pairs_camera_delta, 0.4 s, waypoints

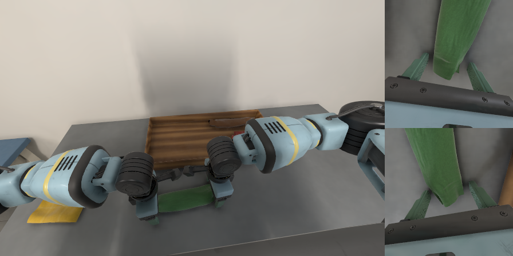R 73 214 494, -1 71 70, -22 -68 70, 80. L -120 246 460, 1 71 70, 22 68 -70, 80. Base. Head -7 45. Camera 512, 0 -71 -70

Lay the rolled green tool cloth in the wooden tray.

R: position x=+0 y=+2 z=+2 | L: position x=+0 y=+3 z=+3 rotation rx=+0.0 ry=+0.0 rz=+0.6 | base forward=+0 left=+0 turn_left=+0.0 | head pan=+0.1 tilt=+0.0
